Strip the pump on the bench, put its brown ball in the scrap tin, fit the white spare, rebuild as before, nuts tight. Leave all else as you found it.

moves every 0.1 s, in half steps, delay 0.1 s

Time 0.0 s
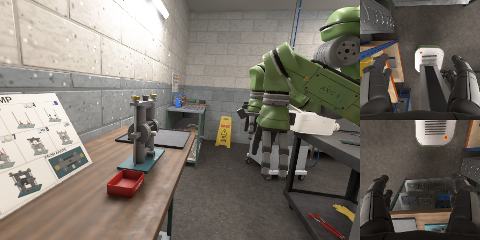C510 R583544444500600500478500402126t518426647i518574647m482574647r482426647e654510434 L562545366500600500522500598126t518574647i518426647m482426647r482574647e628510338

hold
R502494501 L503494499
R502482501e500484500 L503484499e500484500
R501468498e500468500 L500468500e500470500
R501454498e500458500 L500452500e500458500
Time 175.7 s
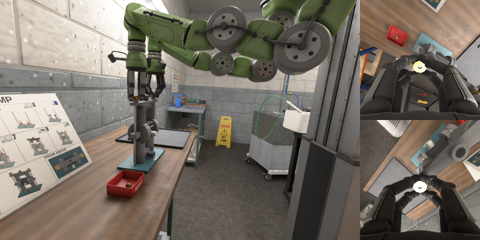C510 R471510457500600500420500440000t519492645i518506645m482510645r482492645e543473454 L463510410500600500469500595000t520503644i518488647m482498644r482511646e531462377

Rt500504498i500492496m500491496r500507497 L501498498500540500500t498505502m500495502
Rt499503499i500494498m500493498r500505498 L501498498500530500500r500498500
Rt499503499r500506498 L501498498502520501500
Rt499502499i500495498r500505498 L501498498501516503500t498505502i500502500m500495502
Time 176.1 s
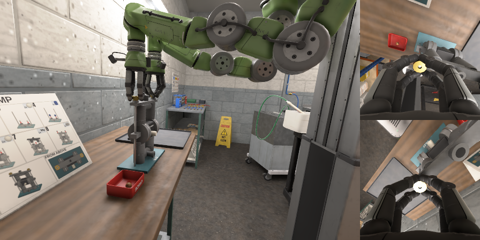C510 R471510457500600500420500440000t519492645i518506645m482509646r482492645e543473454 L463510410500600500494500600000t520504644i518489647m482497644r482510647e531461377

Rm500494497r500504498 L501498498499514502500
Rt499501499i500496498m500495498r500503499 L500498500500514500500i500502499
L500498500500514500500
Rt499503499i500495497m500493497r500505498
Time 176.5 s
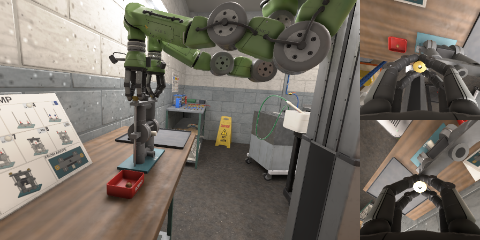C510 R471510457500600500420500440000t519492645i518506645m482510646r482492645e543473454 L463510410500600500502500600000t520505645i518489647m482496644r482510647e532460377

Rt500505498i500492496m500490496r500508497
Rt500506498i500491496m500489495r500509496 L500498500500502500500
Lm500495502e492530503
Rt499504498i500492496m500491496r500508497
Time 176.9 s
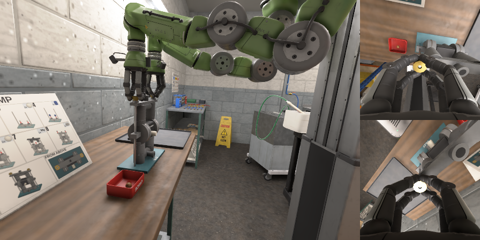C510 R471510457500600500420500440000t519493645i518506645m482509646r482493645e543473454 L463510410500600500505500600000t520505645i518489647m482496645r482510647e531460377

Rt499503499i500493497m500492497r500506498 Lr500499499e495524502
Rt499502499i500495498m500494498r500505498
Rt499501499i500496498r500504498
Ri500497499m500495498r500503499 L503498499
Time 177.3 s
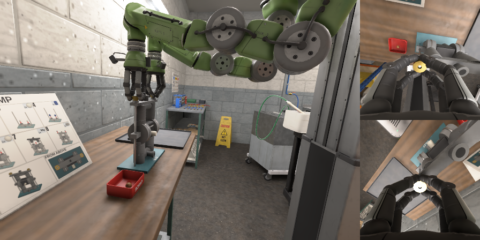C510 R471510457500600500420500440000t519492645i518506645m482510646r482492645e543473454 L463510410500600500506500600000t520505645i518489647m482495645r482510646e531463378

hold
Rt499501500
hold
Rt499502499i500496498m500494498r500504498
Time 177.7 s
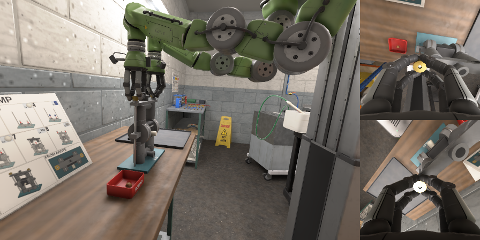C510 R471510457500600500420500440000t519492645i518506645m482510646r482492645e543473454 L463510410500600500505500600001t520506645i518489647m482495645r482510646e531463377

Rt500503499i500495498r500505498 Lt499505502i500500499m500494502r500501500
L500498500500498500500t499509502i500496500m500490502r500505500
Rt499502500i500496499m500495498r500504499 L501498498500492500500t499512502i500493500m500487502r500508500
Rt499502499i500496498 L501498498499486502500t499510501i500494500m500487502
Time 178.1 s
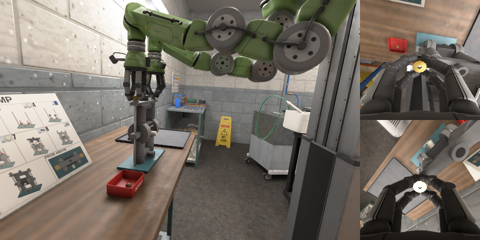C510 R471510457500600500420500440000t519492645i518507646m482510646r482492645e543473454 L463510411500600500503500600013t519514647i518485647m482490645r482514646e531463378

Rt499501499i500497498m500496498r500502499 L499498497500464500500i500495500m500488501r500505500
Rt499500500i500498499m500497499r500501500 L501500498500436500500i500498500m500495500
Rt499499500i500499500m500498499 L503498499500410500500m500499500
Rt499502499i500496498m500495498r500504498 L504498500500396500500m500501500
